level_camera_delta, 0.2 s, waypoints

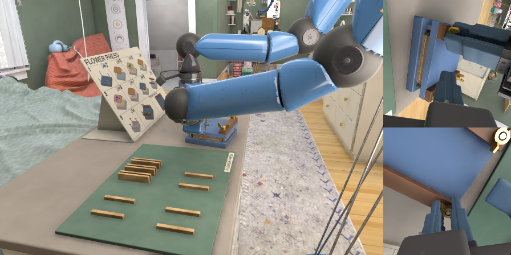R -7 289 821, 0 100 0, 30 0 -95, 15. L 33 275 767, 27 48 84, 15 -88 45, 0. Base. Camera 362, -1 36 93, 100 2 0

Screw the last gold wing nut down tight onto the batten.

R499500501500505500531 L500500500500500500501 B500500500
